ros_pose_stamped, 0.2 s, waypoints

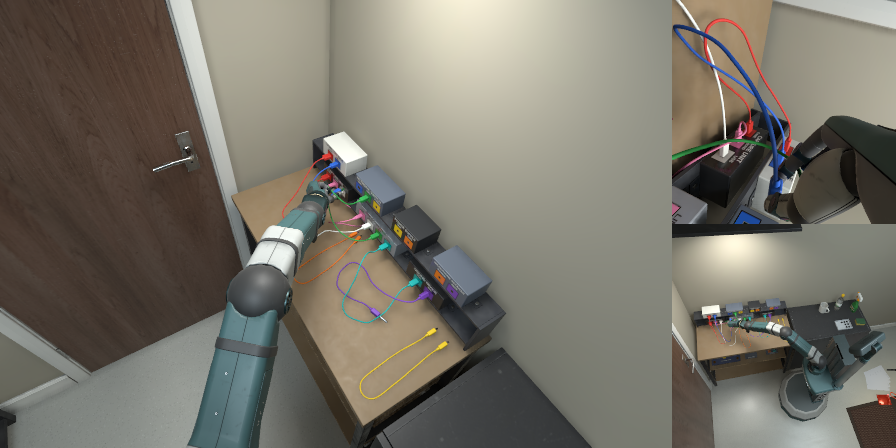R 659 -573 182, 12 -87 -48, 99 13 0, 1, tips 13 35 124, 18 58 126, 7 45 62. Base. Camera -18 -142 977, 54 -35 -76, -52 -86 3
pose: {position: {x: 0.6590, y: -0.5733, z: 0.1824}, orientation: {x: 0.566, y: 0.646, z: -0.337, w: 0.385}}
gripper: {position: 0.0014}
thumb: {thumb_x: 0.0125, thumb_y: 0.0354, thumb_z: 0.1241}
index: {index_x: 0.0179, index_y: 0.0584, index_z: 0.1258}
middle: {middle_x: 0.0067, middle_y: 0.0451, middle_z: 0.0624}
base: {forward: 0.0000, left: 0.0000, turn_left: 0.000}

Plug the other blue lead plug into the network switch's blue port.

pose: {position: {x: 0.6602, y: -0.5975, z: 0.1659}, orientation: {x: 0.581, y: 0.634, z: -0.334, w: 0.387}}
gripper: {position: 0.0000}
thumb: {thumb_x: 0.0175, thumb_y: 0.0582, thumb_z: 0.1152}
index: {index_x: 0.0205, index_y: 0.0342, index_z: 0.1150}
middle: {middle_x: 0.0067, middle_y: 0.0452, middle_z: 0.0627}
base: {forward: -0.0001, left: 0.0000, turn_left: 0.000}
